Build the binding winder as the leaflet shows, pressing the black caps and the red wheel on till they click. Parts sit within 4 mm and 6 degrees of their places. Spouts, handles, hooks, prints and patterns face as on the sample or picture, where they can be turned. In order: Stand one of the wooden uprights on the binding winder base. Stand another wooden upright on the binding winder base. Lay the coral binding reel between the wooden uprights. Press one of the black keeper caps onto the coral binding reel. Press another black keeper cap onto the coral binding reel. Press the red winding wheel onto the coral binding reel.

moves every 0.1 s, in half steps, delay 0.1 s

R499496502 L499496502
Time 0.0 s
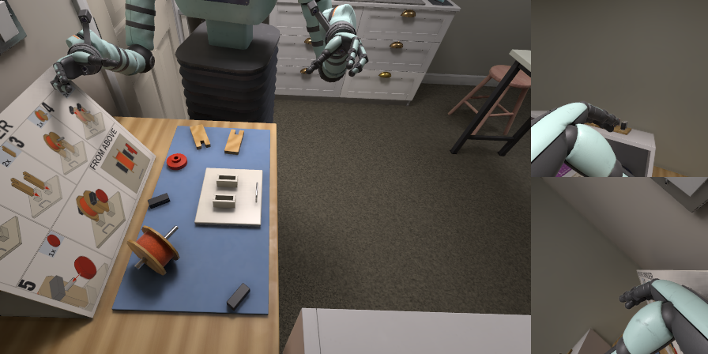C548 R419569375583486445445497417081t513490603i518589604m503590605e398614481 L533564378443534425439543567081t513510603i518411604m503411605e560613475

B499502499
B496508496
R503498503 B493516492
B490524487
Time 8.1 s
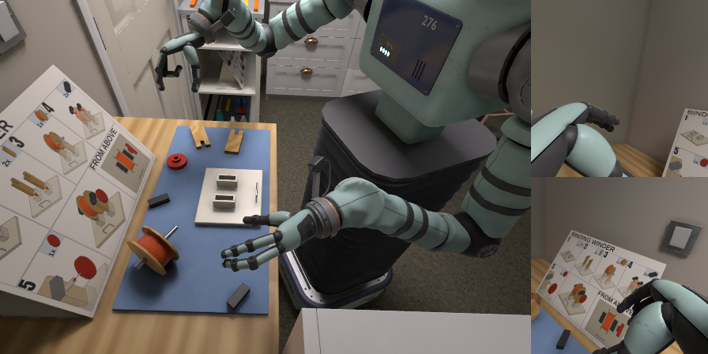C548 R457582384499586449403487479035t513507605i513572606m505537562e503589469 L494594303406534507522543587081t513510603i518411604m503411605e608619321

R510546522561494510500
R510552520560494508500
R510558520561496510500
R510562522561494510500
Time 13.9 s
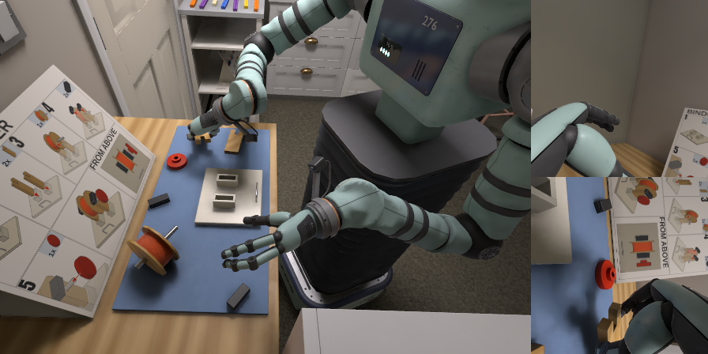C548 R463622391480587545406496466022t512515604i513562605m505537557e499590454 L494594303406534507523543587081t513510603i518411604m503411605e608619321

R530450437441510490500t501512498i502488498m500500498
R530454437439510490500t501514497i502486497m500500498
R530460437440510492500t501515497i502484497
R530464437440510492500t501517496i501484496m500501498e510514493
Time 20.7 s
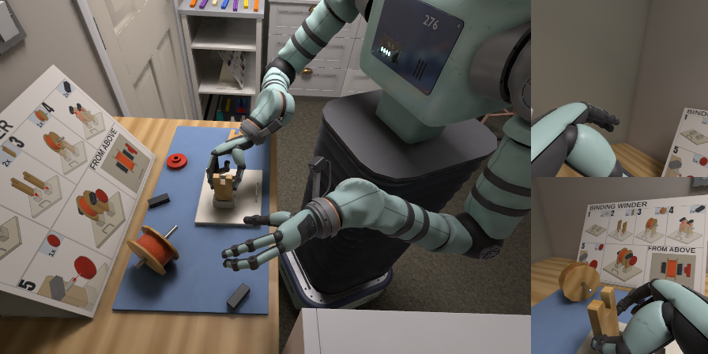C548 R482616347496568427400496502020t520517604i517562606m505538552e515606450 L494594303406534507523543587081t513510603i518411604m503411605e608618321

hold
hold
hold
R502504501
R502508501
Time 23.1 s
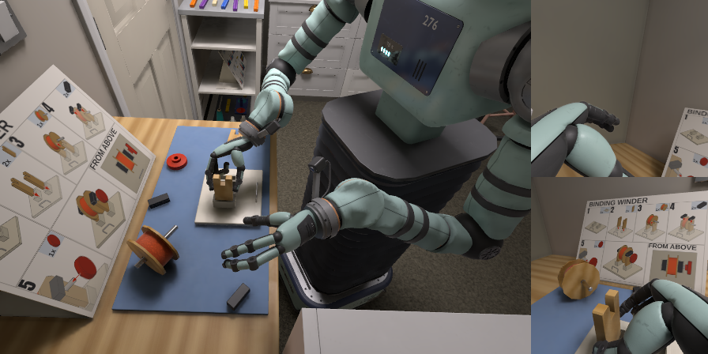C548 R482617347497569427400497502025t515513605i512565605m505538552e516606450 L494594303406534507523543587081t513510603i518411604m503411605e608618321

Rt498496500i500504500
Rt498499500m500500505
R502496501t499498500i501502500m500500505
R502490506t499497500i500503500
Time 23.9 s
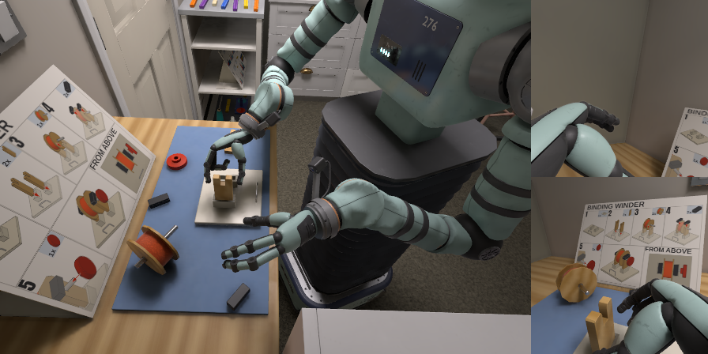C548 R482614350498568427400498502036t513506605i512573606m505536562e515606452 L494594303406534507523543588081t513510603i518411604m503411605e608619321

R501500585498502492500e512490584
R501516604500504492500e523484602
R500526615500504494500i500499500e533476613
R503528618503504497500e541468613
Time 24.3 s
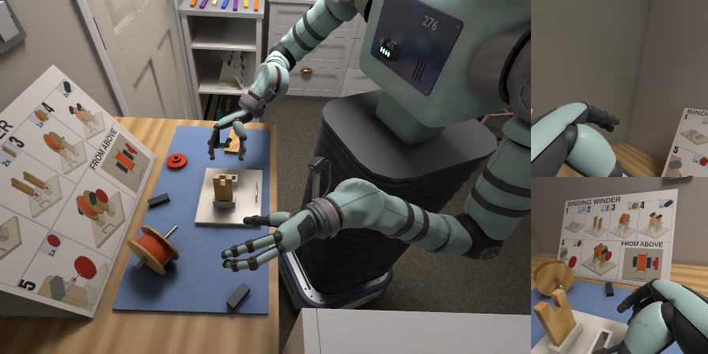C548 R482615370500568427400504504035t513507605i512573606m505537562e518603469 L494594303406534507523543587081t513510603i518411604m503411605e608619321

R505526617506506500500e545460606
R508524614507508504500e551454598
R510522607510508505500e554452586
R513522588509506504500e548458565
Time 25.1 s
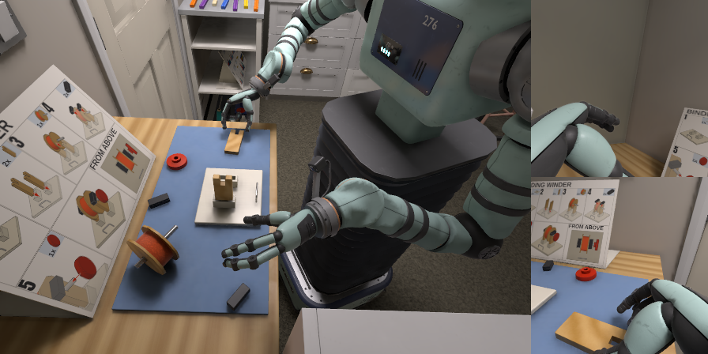C548 R484626409492574433401500512035t513507605i513572606m505537562e536587504 L494594303406534507523543587081t513510603i518411604m503411605e608619321

R502500499
hold
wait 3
R501496498
R501496496
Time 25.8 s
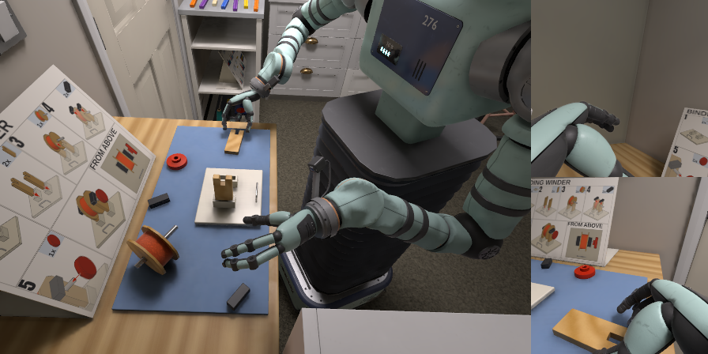C548 R484627409492574433401500512035t513507605i513572606m505537562e537588505 L494594303406534507523543587081t513510603i518411604m503411605e608619321

hold
hold
hold
R502502499
R502506499
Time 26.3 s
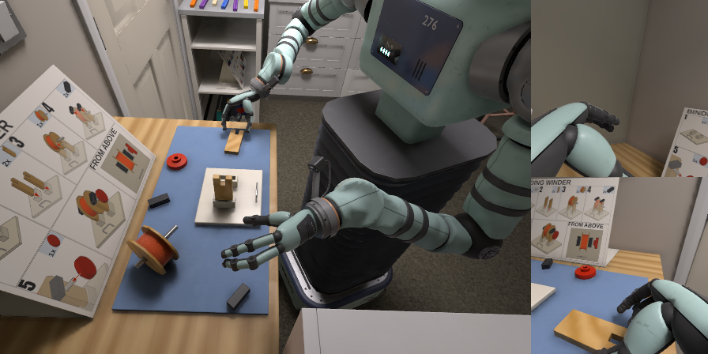C548 R484627408492574433401500512035t513507605i513572606m505537562e536588504 L494594303406534507523543587081t513510603i518411604m503411605e608619321

R501514498
R501520498t500502500i500498500
R501516498t500504500i500496500
R502510499t500504500i500496500
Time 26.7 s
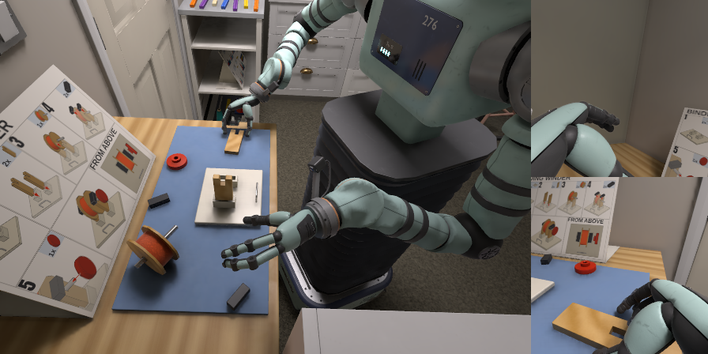C548 R484631408492574433401500512034t513507605i513571606m505537562e538590503 L494594303406534507523543587081t513510603i518411604m503411605e608619321

R502504499t500504500i500496500
R502500499502502501500t500504500i500495500
R502500499i500496500
R502500499500500500500t499504500i500495500
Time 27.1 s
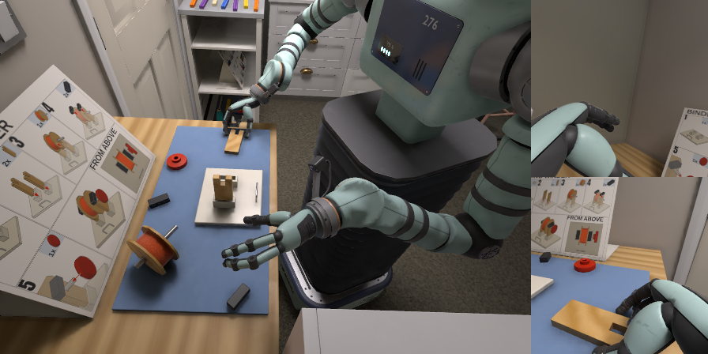C548 R484632408491575434401500513030t513510605i513567606m505537562e538591503 L494594303406534507523543587081t513510603i518411604m503411605e608619321

Rt499505500i500495500
hold
Rt499504500i500495500
Rt499505500i500494500
hold
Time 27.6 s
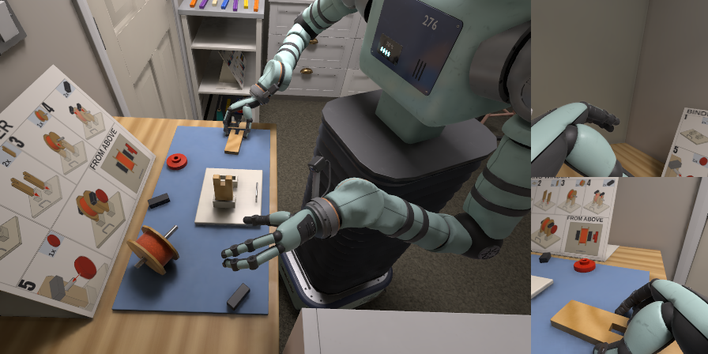C548 R484632408491574434401500513025t514513605i513565606m505537562e538591503 L494594303406534507523543587081t513510603i518411604m503411605e608619321

Rt499505499i500493499
Rt499501499i500496499
R501492498t499506499i500490498m500500499
R503480495502498501500t500513498i501485497m500500497
R501456483509492508500t501516497i502484496
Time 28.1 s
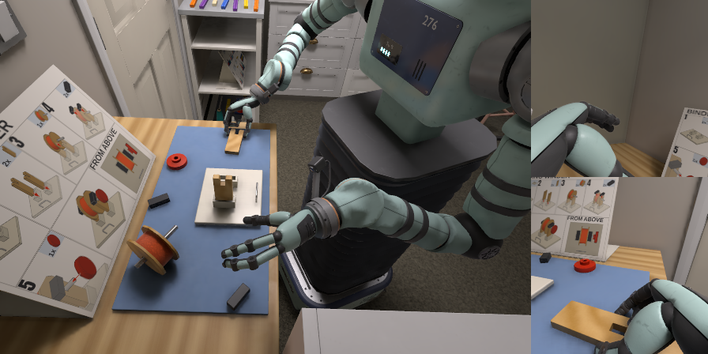C548 R484631408491574434401500512022t513514604i513562605m505537562e538591503 L494594303406534507523543587081t513510603i518411604m503411605e608619321

R502440470516484514500t501510498i501491498m500500497e449484490
R504432455524472520500t501508499i501493499m500500497
R502430443528462525500t501510499i501491499
R502436441524456526500t501512498i501489498m500500497
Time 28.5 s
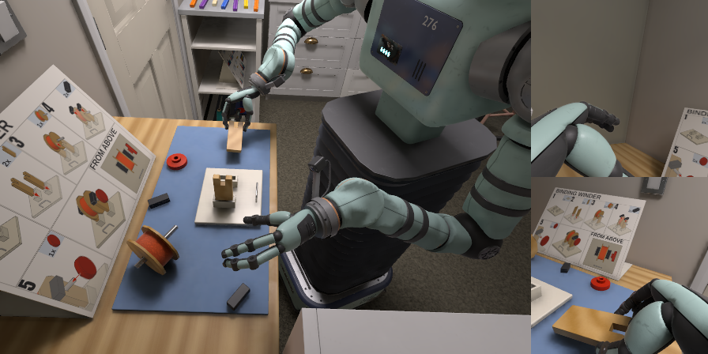C548 R484619400491582444401486495022t513515604i513562605m505537558e528588500 L494594303406534507523543587081t513510603i518411604m503411605e608619321

R502446448518452528500t501513498i501487497
R501454452515448529500t501515497i501485496m500500498
R502460456510446528500t501517497i502484496m500500498
R502466462508446527500t501518496i502483496m500500498
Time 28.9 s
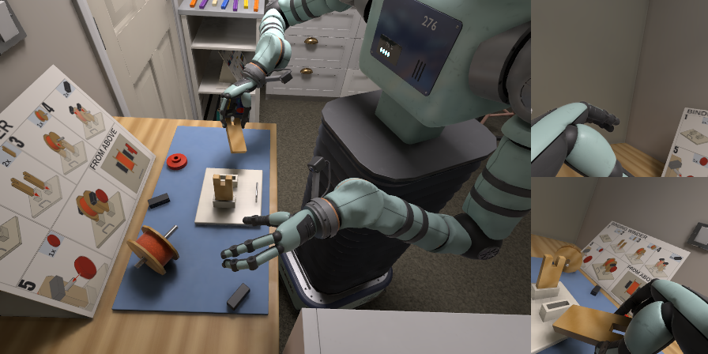C548 R484608389492588453415469457021t513515604i512561605m505537555e514581495 L494594303406534507523543587081t513510603i518411604m503411605e608619321

R500470465503444526500e457436496
R499474467501444527500i502484496m500501498e461436495
R499480469499446527500e464438490
R500482471498446528500e464440483
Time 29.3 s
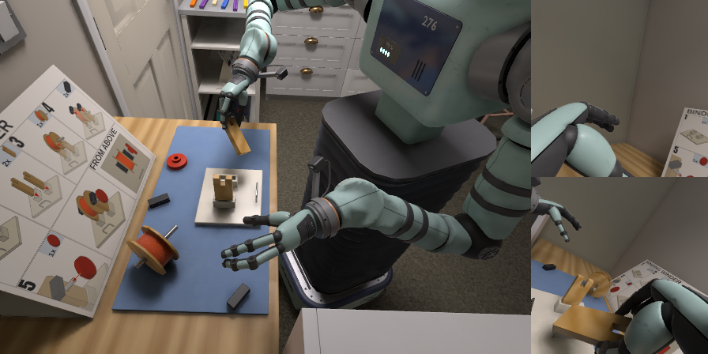C548 R484603381493588453448456427021t513515604i512561605m505537553e504568493 L494594303406534507523543587081t513510603i518411604m503411605e608619321

R499484473496444530500e462434478
R499486475494444531500
R499488475494446531500
R500492477494448531500
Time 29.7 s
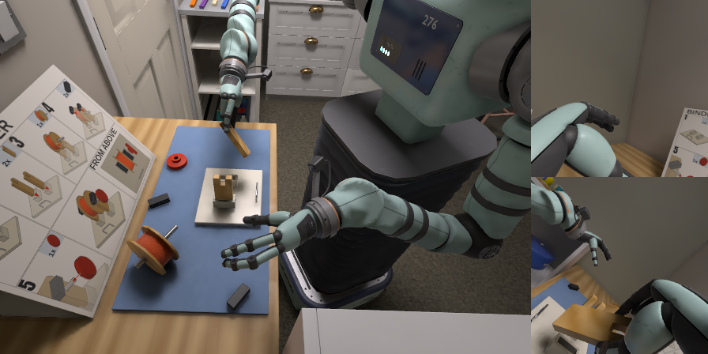C548 R483600374493584446499446416022t513515604i512561605m505538552e493550485 L494594303406534507523543587081t513510603i518411604m503411605e608618321

R498492480495448533500
R499494482495450533500
R501496481495450533500
R501496481493450535500
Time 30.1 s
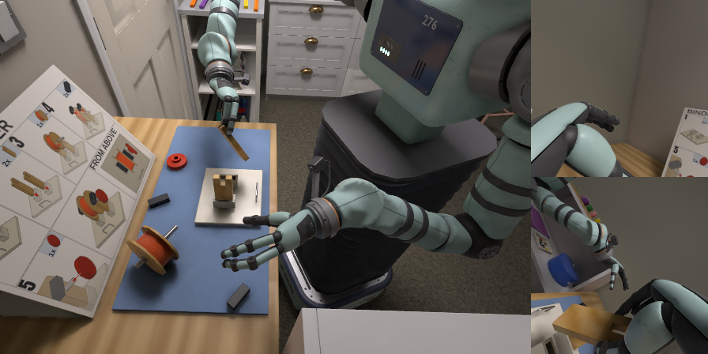C548 R483599370494580440544448427022t513515604i512561605m505538552e487540474 L494594303406534507523543587081t513510603i518411604m503411605e608618321

R501496481492450536500t501515497i503485497
R499498484492452536500t501517496i503483496
R499498484492452538500
R499500484493454540500
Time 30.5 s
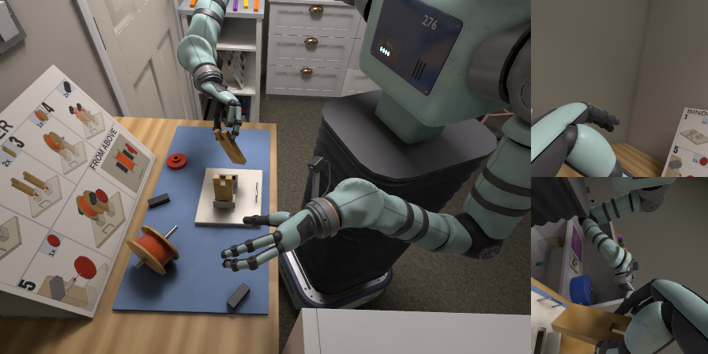C548 R482599366496575434577459450022t513516604i513561605m505538552e484538466 L494594303406535507523543587081t513510603i518411604m503411605e608618321

R500502485493454540500
R500502485492456538500t501514497i501486496
R500504485492458536500t500509498i500491498
R501510489492466529500t500507499i500492499
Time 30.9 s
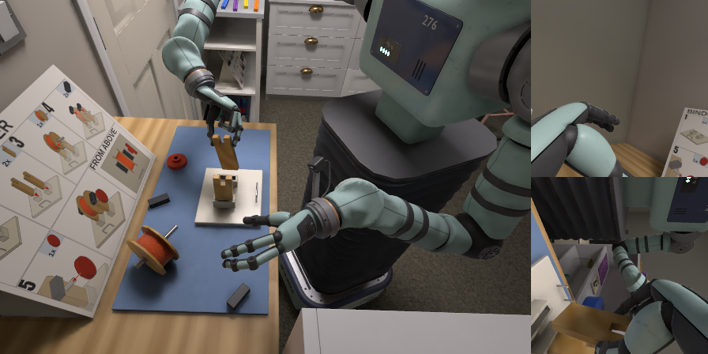C548 R482600363500569428597483483022t513515604i513561605m505538552e482537457 L494594303406534507523543587081t513510603i518411604m503411605e608618321

R500516492494476523500t501508499m500500501
R501518496498486513500i501492499
R502516499
R502508501
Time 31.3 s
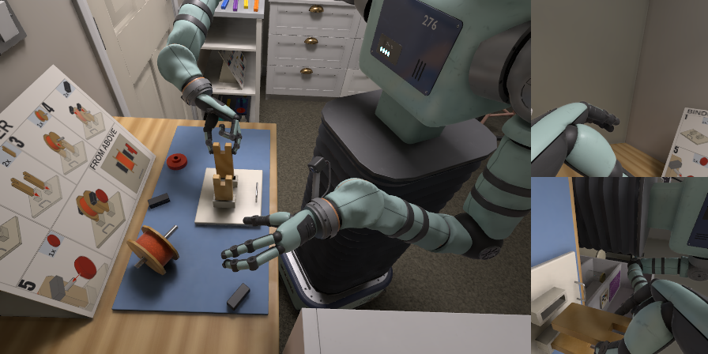C548 R481604361502567425600497500022t514515604i513562606m505538553e481539451 L494594303406534507523543587081t513510603i518411604m503411605e608618321

hold
R502498501
hold
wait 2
R505498503506500500500
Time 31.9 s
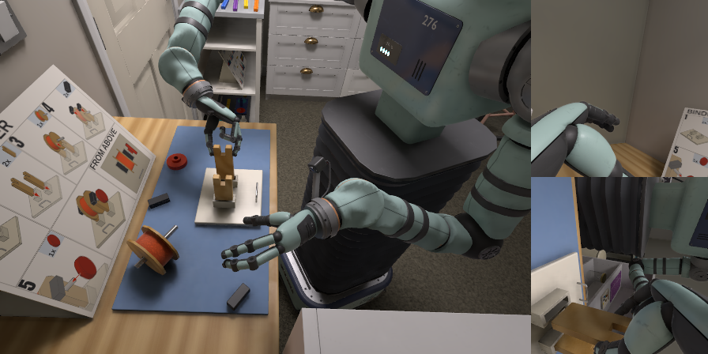C548 R481605361502567426600497500022t514515604i513562606m505538553e481539450 L494594303406534507523543587081t513510603i518411604m503411605e608618321

R505500505513502501500
R503502503511502501500
R502502501
R502502499
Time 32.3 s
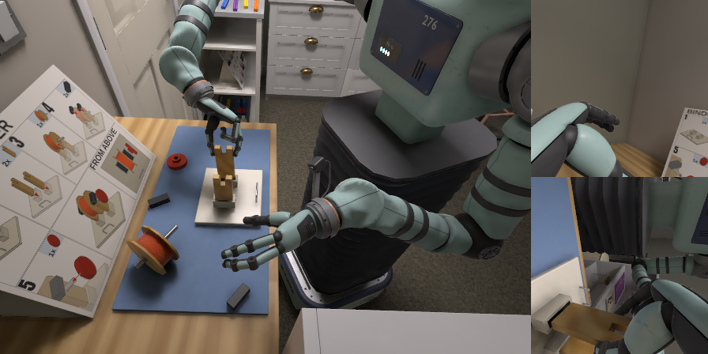C548 R482606362501572430600497499022t514515604i513562606m505538553e481538449 L494594303406534507523543587081t513510603i518411604m503411605e608618321

R502502501
R502502501
R502502501
R502504499
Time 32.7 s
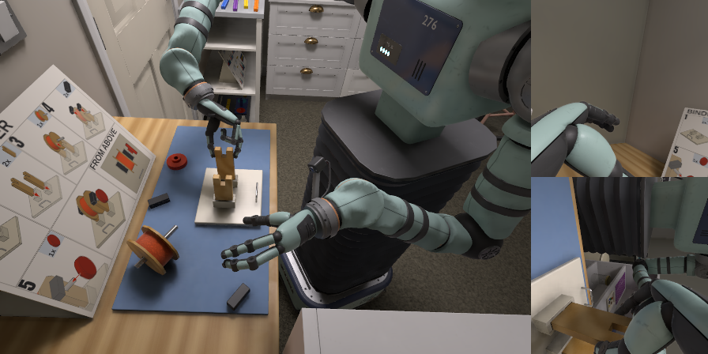C548 R482607362501572430600497499022t514515604i513562606m505538553e481538449 L494594303406534507523543587081t513510603i518411604m503411605e608618321

R502504499
R502504501t500509499i501491498
Rt501511498i501489498
Rt502513498i502488497
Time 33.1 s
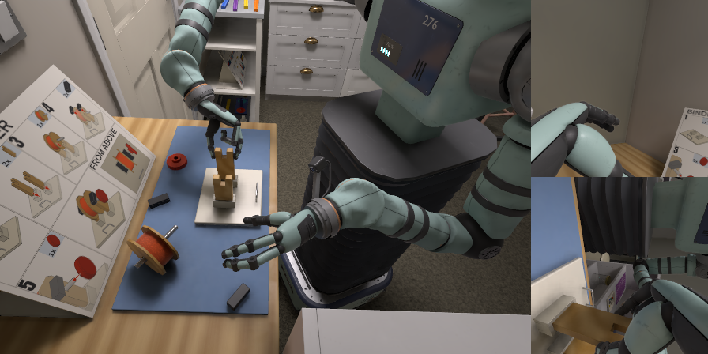C548 R482608362501571430600497499022t512515604i512562605m505538553e481539449 L494594303406534507523543587081t513510603i518411604m503411605e608618321

Rt502514497i502486497
Rt503519496i503482495
R502502499t504528492i504473491
R502506499t504530491i504471490
R502512499t504530490
R502518501i504471489
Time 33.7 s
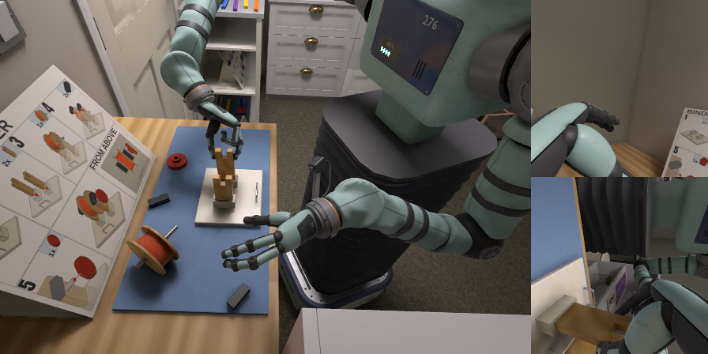C548 R482608362501571430600497499021t512516604i515561605m505538553e481539449 L494594303406534507523543587081t513510603i518411604m503411605e608618321

R501524502t505529491i501470489m500500499
R500526500
R498522499t509528491
R498518501
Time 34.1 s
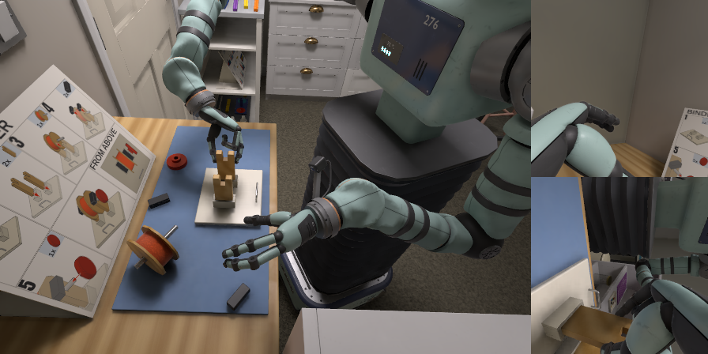C548 R482612362501571430600497499020t508517604i511562605m505538552e481542448 L494594303406534507523543587081t513510603i518411604m503411605e608618321

hold
R502504499
R504500501501500504500
R506498500
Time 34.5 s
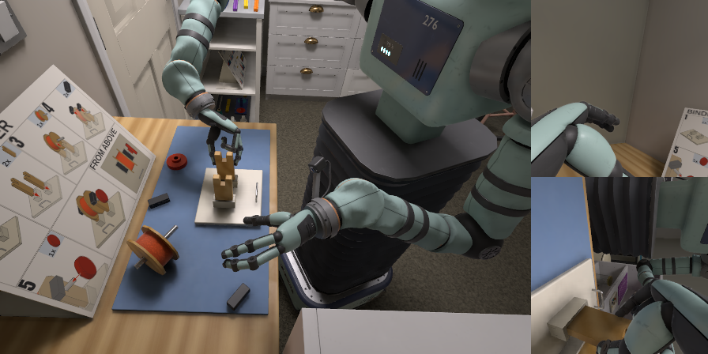C548 R482613362501571430600498499021t512516604i512561605m505538552e481543448 L494594303406534507523543587081t513510603i518411604m503411605e608618321

R504498501501500504500
R504498501501500502500
hold
hold
R505498503497500503500
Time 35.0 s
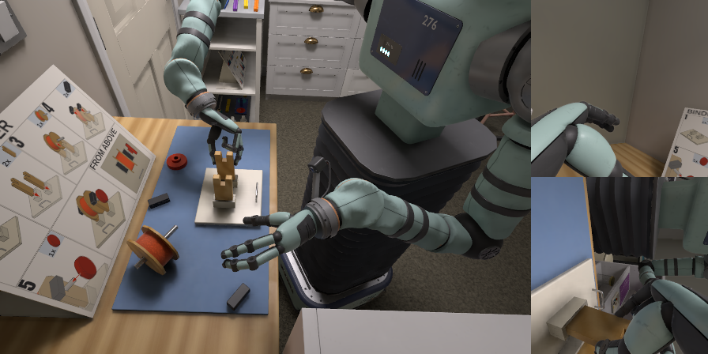C548 R482613362500571430600499499021t514516604i512561605m505538552e481542448 L494594303406534507523543587081t513510603i518411604m503411605e608618321

R505498505493500504500t503523494i503478494
Rt501508499i501492499
Rt499500500i500501500
Rt500499500i500501500
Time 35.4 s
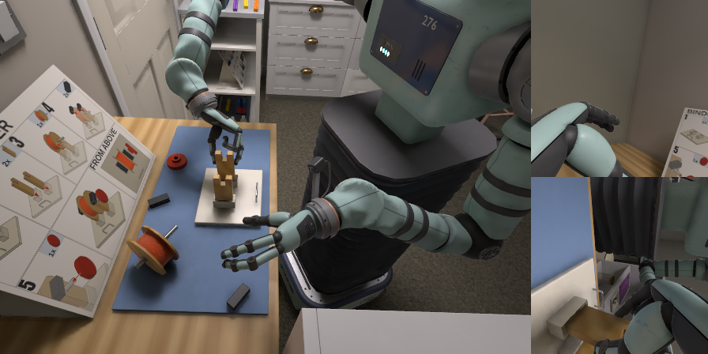C548 R482613362499569428600501499022t514515605i512561605m505538552e481542450 L494594303406534507523543587081t513510603i518411604m503411605e608618321

Rt500499500i500502500
Rt500499500i500502500
Rt500496500i500506500m500500502
Rt500495499i501507500m500499505
Rt500496500i501505500
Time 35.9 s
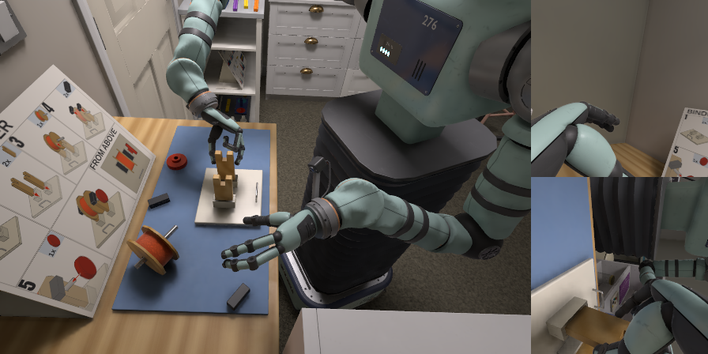C548 R482613362499569428600501499029t513510605i512565605m505538553e481542450 L494594303406534507523543587081t513510603i518411604m503411605e608618321

Rt500499500m500500505
R502496501t499499500i500502500m500500505
R501490504t499498500i500504500m500500505
R502482508
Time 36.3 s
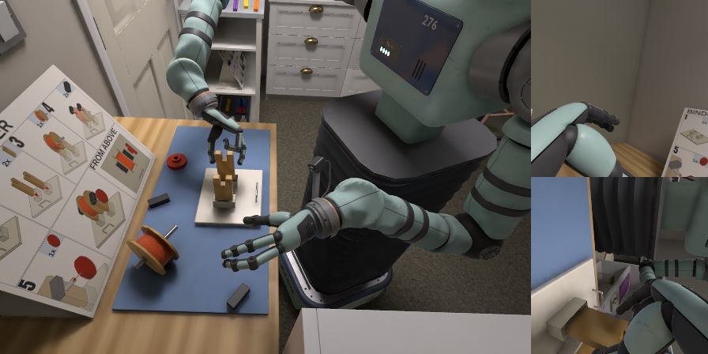C548 R482613362499569428600501499033t513508605i513569605m505537559e481542450 L494594303406534507523543587081t513510603i518411604m503411605e608618321

R504470513
R501458518
R502454520
R504456520
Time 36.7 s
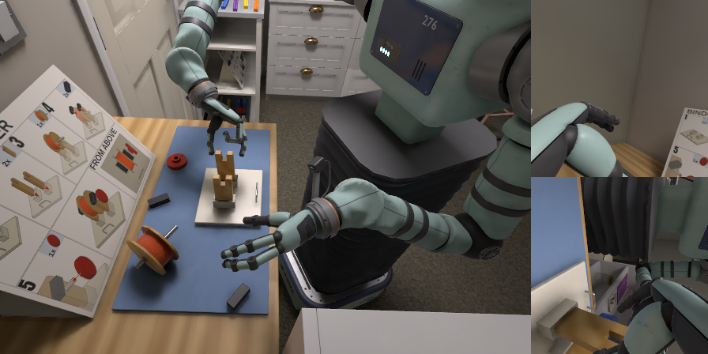C548 R482605365498569428600501499036t512506605i512573605m505537562e482536455 L494594303406534507523543587081t513510603i518411604m503411605e608618321

R502468514
R500478508
R503488503
hold
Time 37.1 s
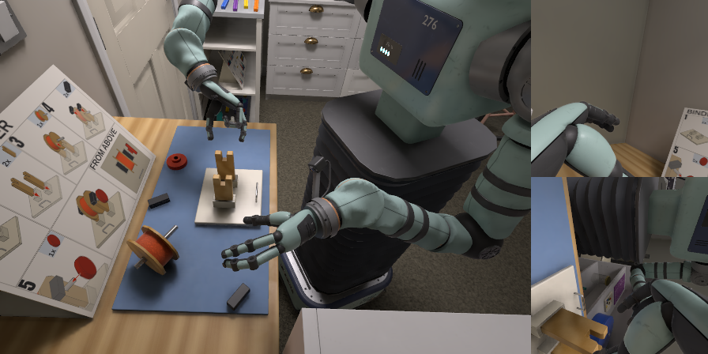C548 R482600368498569428600501499036t512506605i512573605m505537562e482533457 L494594303406534507523543587081t513510603i518411604m503411605e608618321

R502498501
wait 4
R502498501
hold
hold
hold
Rt514505501i501508499m500500504
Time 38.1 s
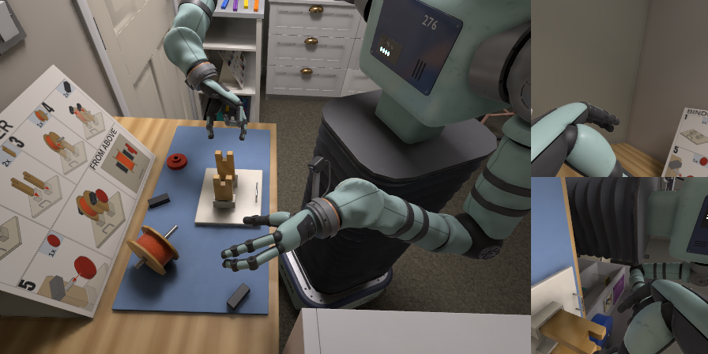C548 R483600368499569428600501499036t512506605i512573605m505537562e483533458 L494594303406534507523543587081t513510603i518411604m503411605e608618321

Rt537526495i503524494m499509527
Rt546547481i506536486m498545543
Rt533562466i507534483m498582526
Rt503561461i507526481m500584497
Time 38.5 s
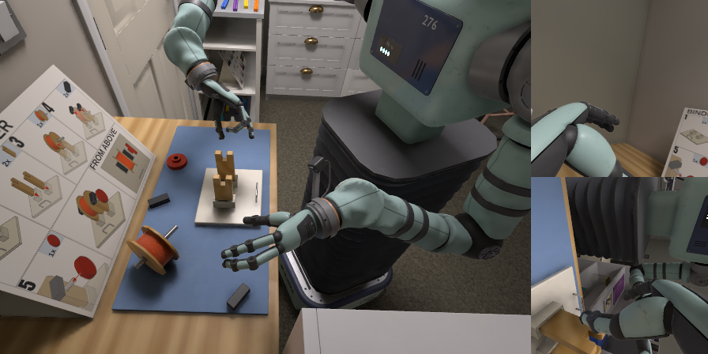C548 R483600368499569428600501499031t554535597i516600598m504557600e483533458 L494594303406534507523543587081t513510603i518411604m503411605e608618321

hold
Rt485522485i502504496m501512492
Rt492504499i498492508m500495504
Rt495489508i493465522m499461517
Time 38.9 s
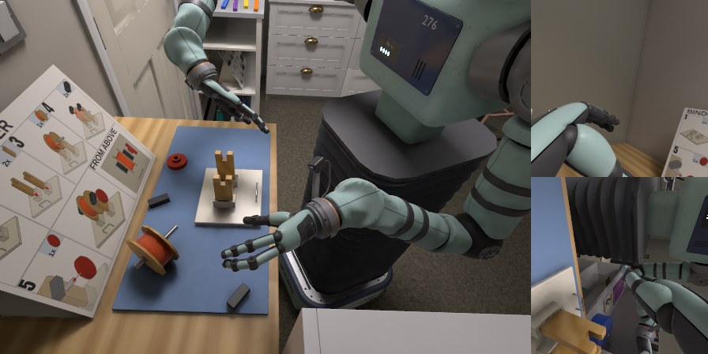C548 R483600368499569428600501499023t551585563i522618584m504624591e483533458 L494594303406534507523543587081t513510603i518411604m503411605e608618321

Rt491476512i492439523m500427500
Rt482465507i495434512m501425473
Rt474463497m502449460
Rt478472494i501479498
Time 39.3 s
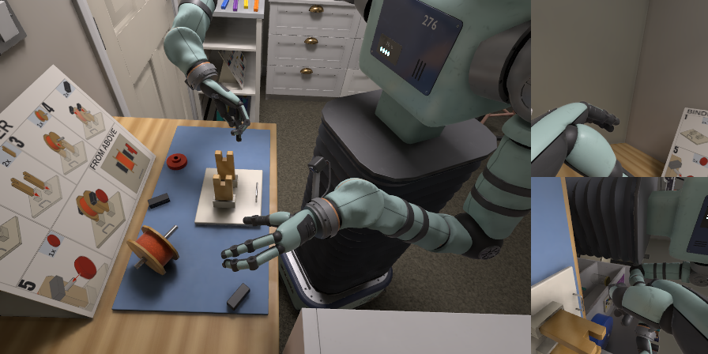C548 R483600368499569428600501499000t532555573i514548607m504541577e483533458 L494594303406534507523543587081t513510603i518411604m503411605e608618321

Rt486483495i500496499m501496488
Rt494493497i500499500m500499494
R502496499m500500496
R501490496506502498500t499499499i501497499
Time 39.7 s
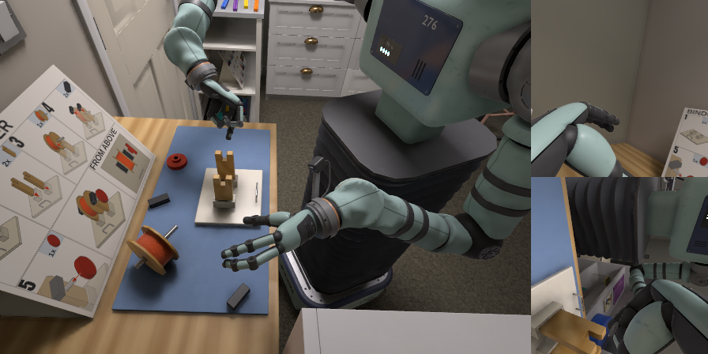C548 R483600368499569428600501499000t519538568i514543605m505537564e483533458 L494594303406534507523543587081t513510603i518411604m503411605e608618321

R501480489513506494500
R501464481523510487500i500499500
R501452475534514482500
R499452473542518480500
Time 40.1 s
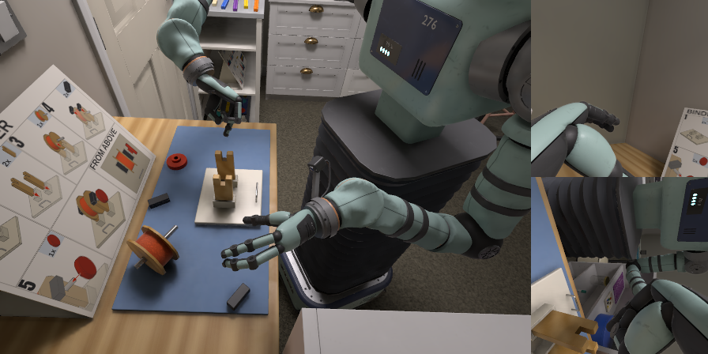C548 R482595366500579438600494493000t518538567i515541605m505537562e482529454 L494594303406534507523543587081t513510603i518411604m503411605e608618321

R499462475543520477500
R500484479543520477500
R499506482540518478500e505496430
R499522488529512483500
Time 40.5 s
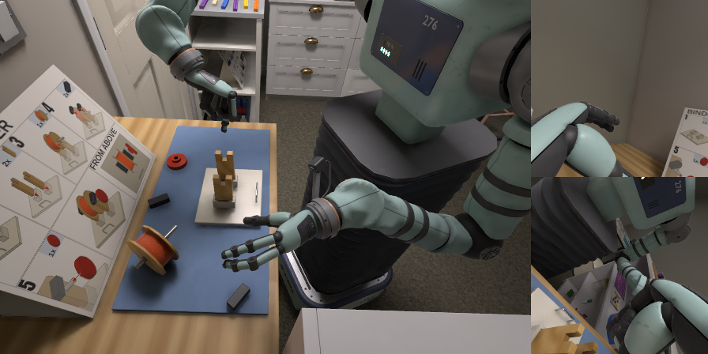C548 R482590361509595470594482473000t518537567i515540604m505537562e484521436 L494594303406534507523543588081t513510603i518411604m503411605e608618321

R500530494518508491500
R501526498509504495500
R501516502
hold
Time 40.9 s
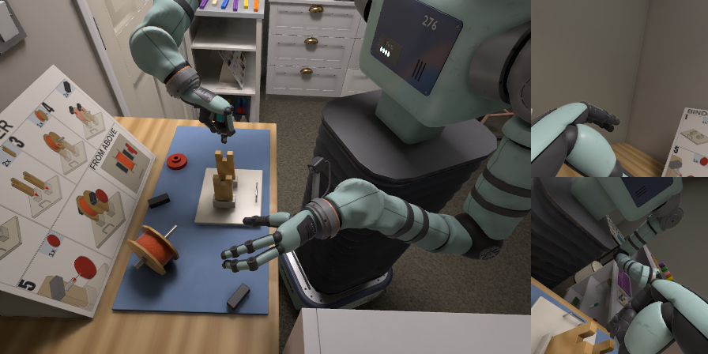C548 R482596360513597478592480468000t518537567i515540604m505537562e484524431 L494594303406534507523543588081t513510603i518411604m503411605e608618321

R502500501
hold
hold
R502502499
R502508499
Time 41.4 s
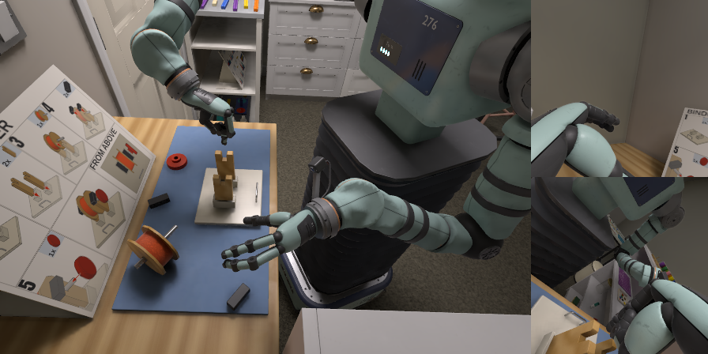C548 R482597360513597478593480468000t518537567i515540604m505537562e484525431 L494594303406534507523543587081t513510603i518411604m503411605e609618321

R500516500
R499522498
R501520498
R502516499
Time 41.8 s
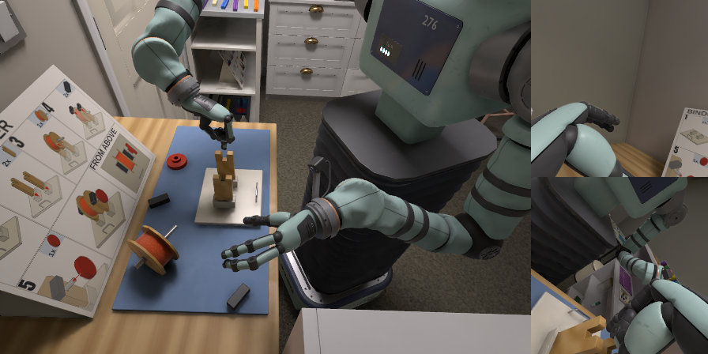C548 R481601359513597478593480468000t518537567i515540604m505537562e483528430 L494594303406534507523543587081t513510603i518411604m503411605e608618321

R500512500
R502510501
R502510501
R502510501
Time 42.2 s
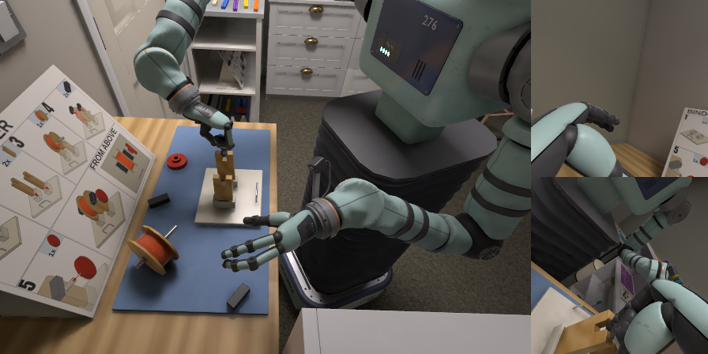C548 R481604359513597478593480468000t518537567i515539604m505537562e483531429 L494594303406534507523543587081t513510603i518411604m503411605e609618321

R502512501
R502516501i500502501
R502514501
R502514501i500503501
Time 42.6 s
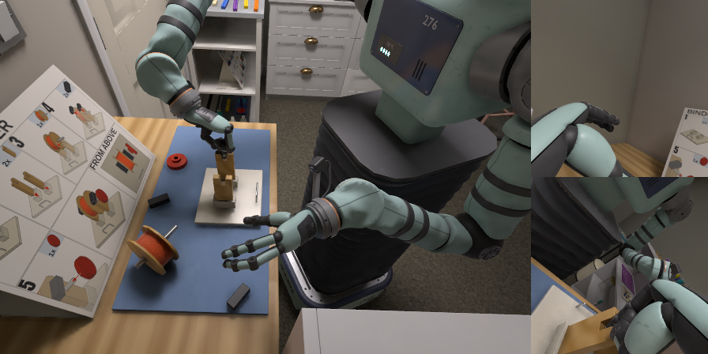C548 R481606359513597478593480468000t518537567i515539604m505537562e483532428 L494594303406534507523543587081t513510603i518411604m503411605e608618321

R502514501
R502516501i500499500
hold
R501512502i500497499
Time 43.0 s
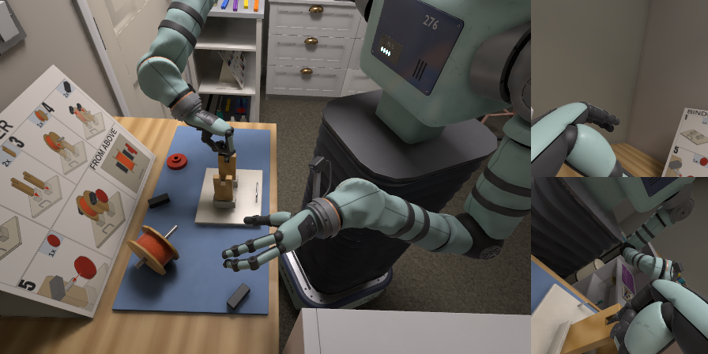C548 R482608359513596477592480468000t518537567i514544606m505537562e483533428 L494594303406534507523543587081t513510603i518411604m503411605e608618321

R499508502i500496499
R499500502
R499488502
R499476504i501495498
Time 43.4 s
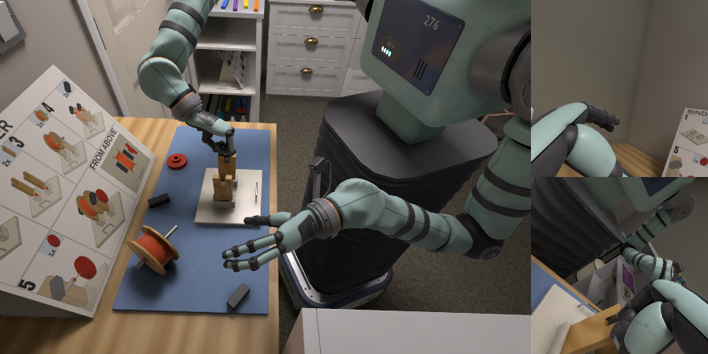C548 R482608359513597478592480468000t518537567i514543605m505537562e483533428 L494594303406534507523543588081t513510603i518411604m503411605e608618321

R501466504
R505464503
R505470503i500497499
R502482501i500499500
